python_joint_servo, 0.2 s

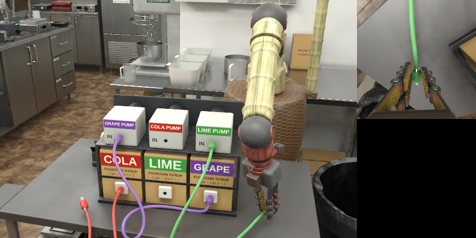R joints -3 53 18 55 10 69 26, 718 81 53, -29 15 -95, -47 -88 0, 20. Torso joints 293. Base. Camera 1663 104 697, -89 -27 -38, -29 96 0
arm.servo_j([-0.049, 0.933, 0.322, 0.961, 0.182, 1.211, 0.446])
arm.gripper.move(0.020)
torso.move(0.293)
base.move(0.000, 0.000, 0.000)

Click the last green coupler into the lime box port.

arm.servo_j([-0.069, 0.887, 0.294, 0.962, 0.145, 1.274, 0.414])
arm.gripper.move(0.000)
base.move(0.000, 0.000, 0.001)
